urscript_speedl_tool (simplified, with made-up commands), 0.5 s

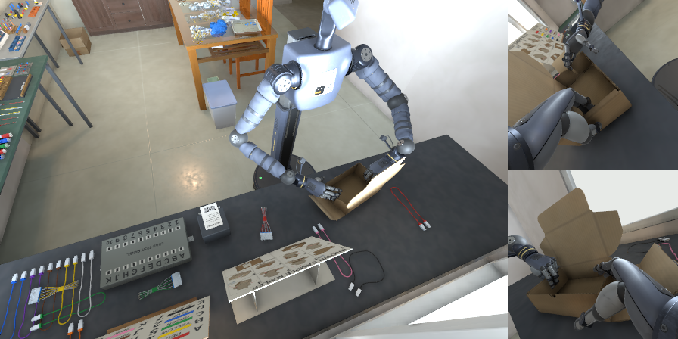R 398 944 622, 85 42 33, 46 -27 -85, 96, tips 15 -11 123, 21 104 125, 4 105 125, -13 105 122, -28 102 104. L 614 966 690, -1 100 -1, 89 1 46, 5, tips 17 -37 123, 23 -57 125, 6 -56 123, -10 -44 55, -22 -42 50. Base. Camera 1012, 2 80 60, 100 -2 0

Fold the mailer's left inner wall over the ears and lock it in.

right: speedl(in_tool([0.000, 0.000, 0.000, 0.00, 0.00, 0.00]), a=5)
right: rq_move(0)
right: set_thumb([0.000, 0.000, 0.000])
right: set_index([0.000, 0.000, 0.000])
right: set_middle([0.000, 0.000, 0.000])
right: set_ring([0.000, 0.000, 0.000])
right: set_little([0.000, 0.000, 0.000])
left: speedl(in_tool([0.000, 0.001, 0.040, -0.03, 0.00, 0.00]), a=5)
left: rq_move(255)
left: set_thumb([0.000, 0.000, 0.000])
left: set_index([0.000, 0.000, 0.000])
left: set_middle([0.000, 0.000, 0.000])
left: set_ring([0.000, 0.000, 0.000])
left: set_little([0.000, 0.000, 0.000])
set_base([0.000, 0.000, 0.002])
